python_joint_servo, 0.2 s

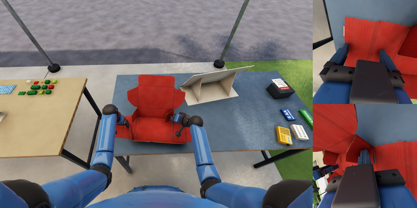R joints -1 3 86 32 -58 5, 570 -106 823, 52 45 -72, -5 -83 -56, 0. L joints 3 11 82 1 -86 -8, 534 238 796, 14 -1 -99, -8 -100 0, 93. Torso joints 717. Base. Head 0 54. Camera 100 -1 1634, 59 0 -81, 0 -100 0
right.servo_j([-0.025, 0.057, 1.509, 0.550, -1.004, 0.086])
right.gripper.move(0.000)
left.servo_j([0.060, 0.196, 1.440, 0.020, -1.501, -0.142])
left.gripper.move(0.093)
torso.move(0.717)
base.move(0.000, 0.000, 0.000)
head.move(-0.001, 0.943)

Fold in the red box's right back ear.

right.servo_j([-0.113, 0.078, 1.480, 0.435, -0.949, 0.177])
left.servo_j([0.060, 0.197, 1.414, 0.020, -1.475, -0.141])
head.move(0.001, 0.943)
